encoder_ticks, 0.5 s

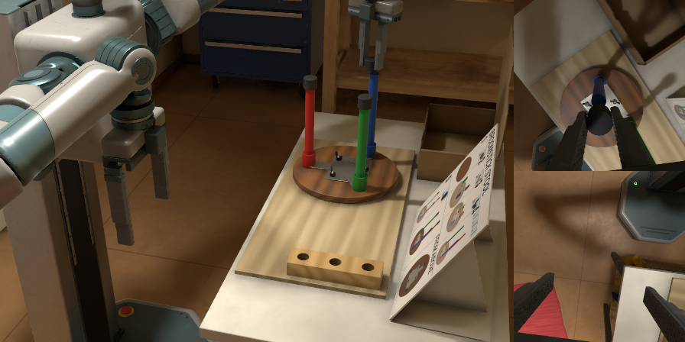R joints 99 81 -66 140 -63 109 -115, 331 -389 330, 0 0 -100, 2 100 0, 128. L joints 118 58 -110 95 105 -93 -82, 593 421 313, 0 -1 -100, 89 -45 0, 33. Torso joints 660. Base. Camera 776 -1236 944, -25 83 -50, 96 27 -2
3175,2970,1297,3640,1332,3288,742,128,3394,2711,800,3131,3245,986,1114,33,660,0,0,2048

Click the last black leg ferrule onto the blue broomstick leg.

3175,2970,1297,3640,1332,3288,742,128,3392,2710,800,3124,3238,986,1108,0,660,0,0,2048
